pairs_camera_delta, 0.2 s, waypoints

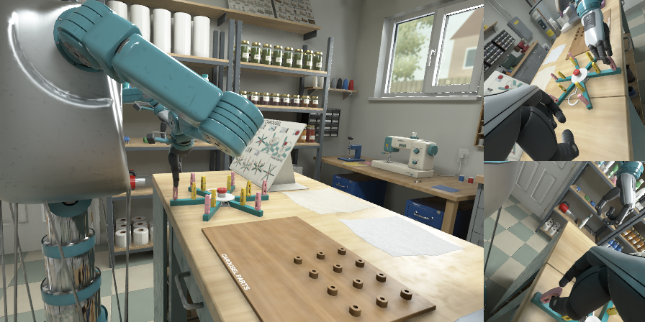R -207 63 887, -6 98 18, -26 -19 95, 12, tips 15 28 124, 15 65 125, 7 45 64. L -270 -57 1100, -5 98 18, -93 -12 35, 6, tips 17 -31 107, 18 -62 108, 6 -44 74. Base. Camera 316, 5 -98 -19

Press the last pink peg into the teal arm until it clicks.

R: position x=+1 y=-14 z=-8 rotation rx=-1.7 ry=+0.1 rz=-0.7 grip=+1 thumb thumb_x=+0 thumb_y=-1 thumb_z=+0 index index_x=+0 index_y=+1 index_z=+0 middle middle_x=+0 middle_y=-2 middle_z=+7 | L: position x=+1 y=+0 z=+0 rotation rx=+0.0 ry=+0.2 rz=+0.0 grip=+1 thumb thumb_x=+0 thumb_y=+0 thumb_z=-1 index index_x=+0 index_y=+0 index_z=+0 middle middle_x=+0 middle_y=+0 middle_z=-1 | base forward=+0 left=+0 turn_left=+0.0
